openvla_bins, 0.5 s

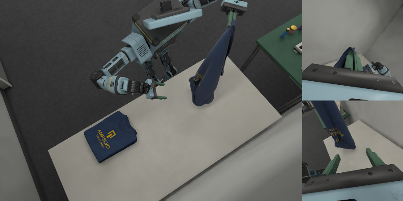R 77 -57 1282, 84 10 53, 12 92 -36, 80. L 375 -358 983, -22 96 -17, -97 -23 -4, 3. Base. Camera 1623, -5 -36 -93

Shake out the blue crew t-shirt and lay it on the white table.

128 128 128 128 128 128 185 128 128 128 128 128 128 0 128 128 128
